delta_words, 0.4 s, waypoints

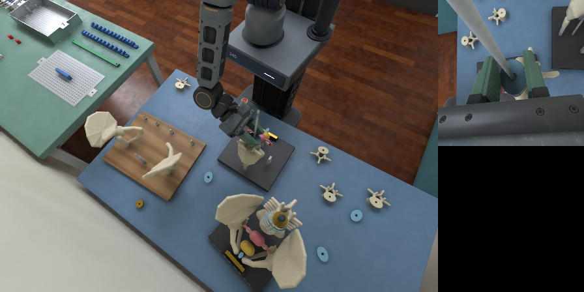R 64 612 301, 71 50 -50, -57 -1 -82, 31. Base. Camera 868, -7 91 41, 100 7 0

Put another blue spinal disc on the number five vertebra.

R near 1 open 34 B500500500
